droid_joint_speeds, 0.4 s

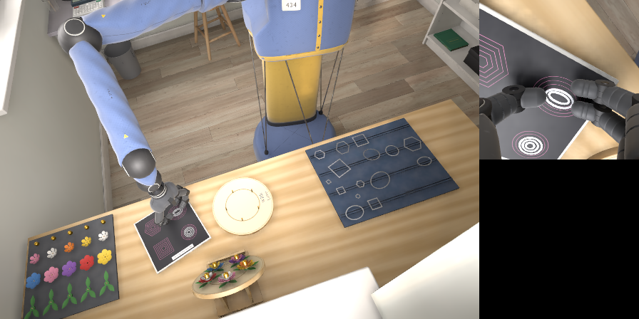R joints 105 62 -127 94 -67 6 -23, 720 -576 792, -2 0 -100, -81 59 2, 30, tips 0 -27 159, 15 23 159, -15 27 160. Torso joints 661. Base. Camera 1193 -225 1848, -53 -7 -84, 7 99 -13

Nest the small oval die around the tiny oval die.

[-0.04, 0.01, 0.06, 0.00, -0.02, -0.02, -0.01, 0.80, 0.000, -0.006, 0.004, 0.000, 0.000, 0.000, 0.000, 0.010, 0.003, 0.001, 0.000, 0.000, 0.000]
